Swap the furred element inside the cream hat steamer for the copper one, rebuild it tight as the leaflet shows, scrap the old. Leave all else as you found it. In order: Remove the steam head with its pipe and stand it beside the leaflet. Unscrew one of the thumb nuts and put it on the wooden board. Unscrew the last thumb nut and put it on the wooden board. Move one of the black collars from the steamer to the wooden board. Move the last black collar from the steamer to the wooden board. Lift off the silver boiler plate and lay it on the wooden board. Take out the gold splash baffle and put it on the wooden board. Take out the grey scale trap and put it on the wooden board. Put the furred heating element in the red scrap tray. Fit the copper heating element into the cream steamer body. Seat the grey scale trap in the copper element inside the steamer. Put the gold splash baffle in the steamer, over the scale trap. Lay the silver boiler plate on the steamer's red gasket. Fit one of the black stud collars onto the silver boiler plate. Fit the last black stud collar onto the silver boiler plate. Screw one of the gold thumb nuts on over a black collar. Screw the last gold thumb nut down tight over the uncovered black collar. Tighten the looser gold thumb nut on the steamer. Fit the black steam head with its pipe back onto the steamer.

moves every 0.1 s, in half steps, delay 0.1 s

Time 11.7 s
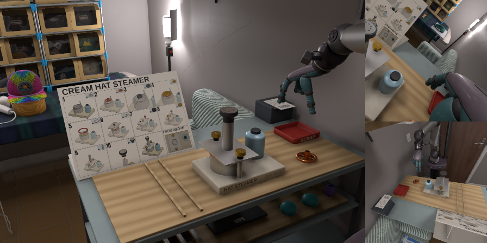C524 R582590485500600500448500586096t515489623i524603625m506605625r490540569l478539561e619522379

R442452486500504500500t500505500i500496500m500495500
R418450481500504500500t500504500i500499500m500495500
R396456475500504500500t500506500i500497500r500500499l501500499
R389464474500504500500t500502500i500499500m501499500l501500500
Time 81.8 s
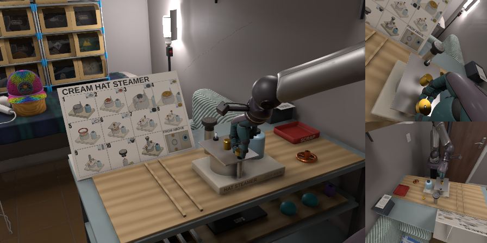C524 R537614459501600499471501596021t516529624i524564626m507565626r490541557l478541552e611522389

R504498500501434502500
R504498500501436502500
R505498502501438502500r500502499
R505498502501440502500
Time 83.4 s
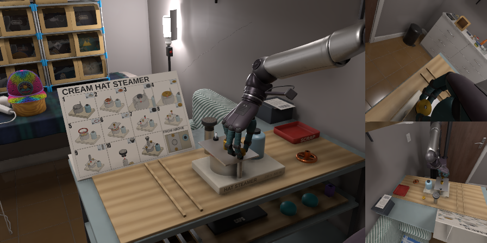C524 R538614459500600502433501426021t515529624i523564625m506565626r490543556l478542551e598528411

hold
R503498501
Rt499516495m500491497
R503498501500498500500t499511497i500494499m500493498
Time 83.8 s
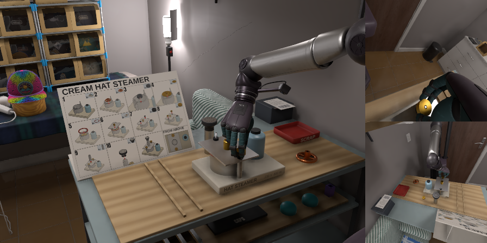C524 R538614459500600500453500412021t515529624i523564625m506565626r490543556l478542551e593531417

hold
Ri499494498
Rt499510497i499495498m500493497
Rt499505499i499498499m500497499
Rt500499500i500501500m500501500
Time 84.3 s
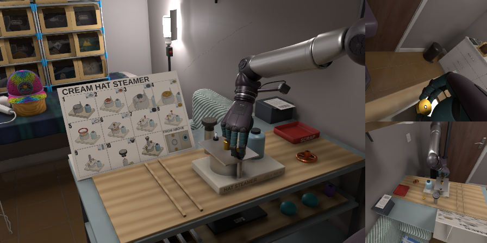C524 R538614459500600500454500411023t515528624i524565625m506566626r490543556l478542551e592532417

Rt500497500i500503500m500503500
R502498499t500496500i500504500m500504500
Rt500496500i500504500m500504500
Rt500498500i500503500r500499501l500500501
Rm500501500r500498504l500500503
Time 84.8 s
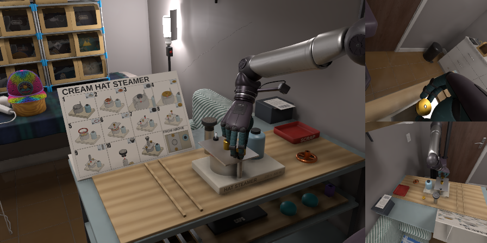C524 R538614459500600500454500411031t515524624i524569625m506570626r490543556l478542551e592532417

R502498499500502500500l500499503
R502498499500532500500m500499499r500498506l501498506
R502500499500574500500r500500504l500499503
R504498498500608500500r500500504l500500503
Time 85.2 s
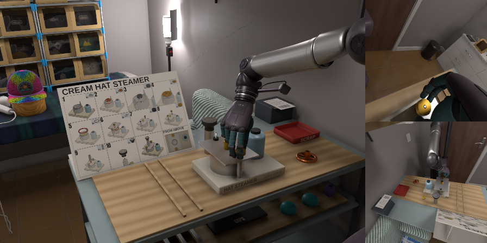C524 R537614459500600500446500416032t515524624i524570625m506570626r490541561l478540556e593531417

R504498498500624500500r500500502l500500502
R504498498501630502500r500500502
R504498498501632502500r500500502
R504498498501624502500r500500502l501500501
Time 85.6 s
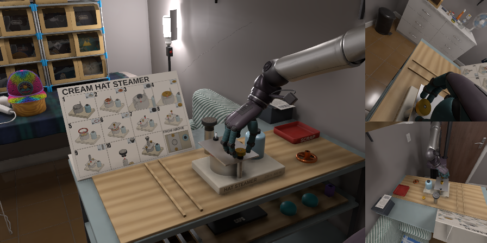C524 R537614459501600500404501473032t515524624i524570625m506570625r490541564l478540558e602525405

R504498498501610502500
R502498499503598501500r500499501
R502498499503584501500l500499501
R500496500503572501500
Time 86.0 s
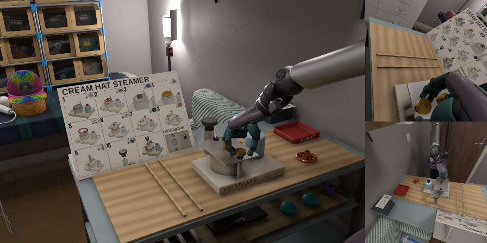C524 R538615459501600499407501536032t515524624i524570625m506570625r490540566l479540559e612522392

R499496498503564501500
R499496498502562499500
R499498498500562500500
R500498500501564502500
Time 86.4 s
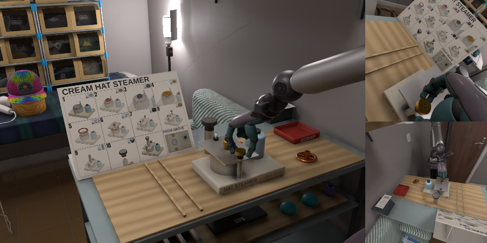C524 R538614459501600499428501569032t515524624i524570625m506570625r490540566l479539560e616522388

R498498501501564502500
R500498500503564501500
R501498502502572499500
R502498504502588499500
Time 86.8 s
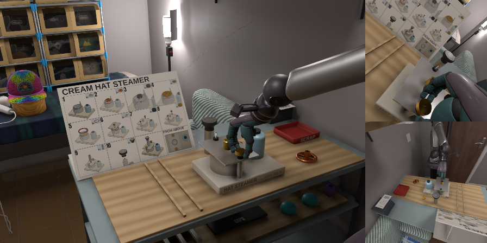C524 R537614459500600499458501591032t515524624i524570625m506570625r490540566l479539560e615522388

R502498504500604500500
R499498503502618499500e409512517
R500498500502626499500
R499500498502632499500
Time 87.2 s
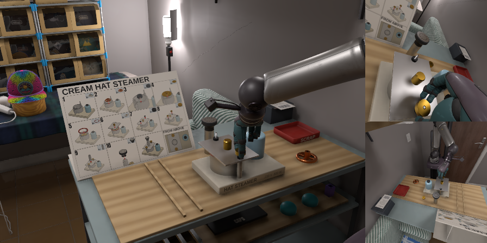C524 R537614459500600499518501598032t515524624i524570625m506570625r490540566l479539560e606523391

R501500497500632500500
R502500499500632500500
R502500499497622499500
R502500499497586499500
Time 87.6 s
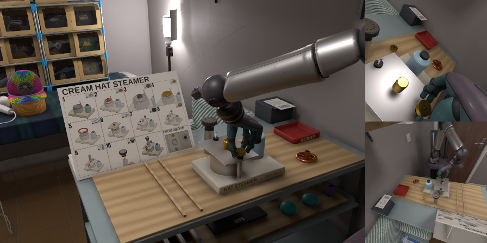C524 R537614459499600501582500558032t515524624i524570625m506570625r490540566l479539560e587528394

hold
hold
hold
hold
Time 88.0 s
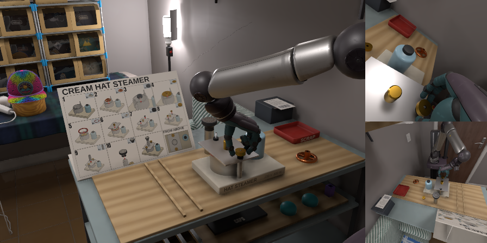C524 R537614459500600500594500533032t515524624i524570625m506570625r490540566l479539560e578532398

R502500499
hold
hold
R502500499
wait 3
Rt500505500i500495500m500495500
hold
Ri500495500
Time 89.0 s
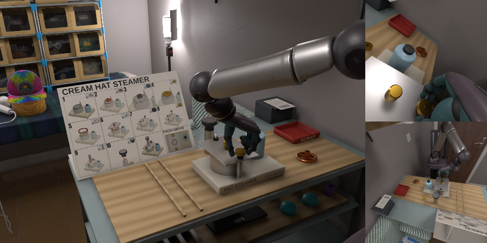C524 R537614459500600500594500533030t515524624i524570625m506569625r490540566l479539560e578532398

Rt500501500i500495500m501500500
Rt500499500i500497500m500501500
Rt501507499i499497499m500496499r500500499l500500499
Rt501514496i498495498m500492497r500500497l501500497
Rt501511497i499496498m500494498
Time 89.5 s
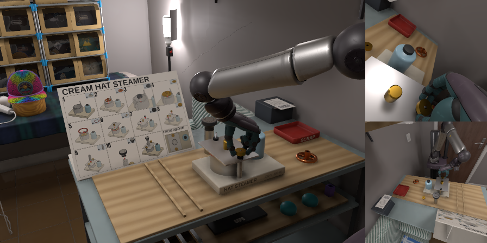C524 R537614459500600500594500533023t515528624i524565626m506567625r490540566l479539559e578532398

R502498499500490500500t501511497i499494498m500494498r500500497l501501497
R504498498500454500500t501511497r500500497l501500497
R504498498500412500500r500500497
R504498498501382502500r500500497l500500498
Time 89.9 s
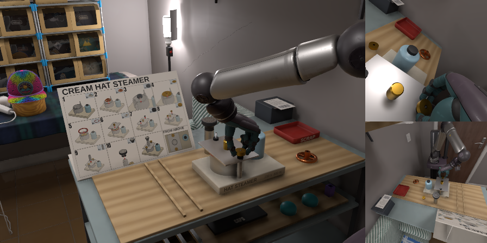C524 R537614459500600500589500546022t516529624i524565625m506566625r490540562l479539555e580531397

R504498498501372502500t500512497r500500497l500500498
R504498498501370502500t500513497l500500498
R504498498502370499500t500515496i499493499m500493498r500501497l500501498
R504498498502372499500t500517495i499493498m500493497
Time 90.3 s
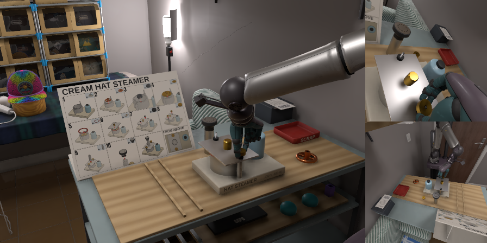C524 R537614459500600499524501597022t516528624i524564625m506565625r491540558l479539553e601523391

R504498498501378502500t500518494i499493498m500492497
R506498499501396502500r499501499l500501499
R504498500501416502500
R504498500501430502500
